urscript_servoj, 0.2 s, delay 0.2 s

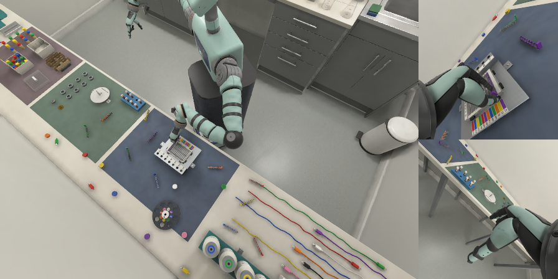R joints -10 87 31 117 121 -79 17, 400 -401 192, 0 0 -100, 88 48 0, 60, tips 13 -10 103, 13 89 103, 5 37 62. L joints 36 78 -45 136 70 -112 137, 406 322 39, 2 1 -100, -81 -58 -2, 7, tips 13 -25 105, 13 -54 106, 5 -36 62. Torso joints 240. Base. Camera 372 776 1012, -13 -36 -92, -92 39 -2
servoj([-0.1678, 1.5183, 0.5432, 2.0385, 2.1093, -1.3858, 0.2930]) # right
rq_move(64) # right
set_thumb([0.013, -0.010, 0.103]) # right
set_index([0.013, 0.089, 0.103]) # right
set_middle([0.005, 0.037, 0.062]) # right
servoj([0.6238, 1.3674, -0.7771, 2.3803, 1.2201, -1.9511, 2.3993]) # left
rq_move(231) # left
set_thumb([0.013, -0.025, 0.105]) # left
set_index([0.013, -0.054, 0.106]) # left
set_middle([0.005, -0.036, 0.062]) # left
set_torso([0.240])
set_base([0.000, 0.000, 0.0000])

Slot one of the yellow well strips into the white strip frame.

servoj([-0.1685, 1.5179, 0.5444, 2.0392, 2.1092, -1.3863, 0.2935]) # right
rq_move(63) # right
set_thumb([0.013, -0.011, 0.103]) # right
set_index([0.013, 0.089, 0.104]) # right
servoj([0.6441, 1.4474, -0.7057, 2.4064, 1.2881, -1.8368, 2.2219]) # left
set_index([0.013, -0.054, 0.105]) # left
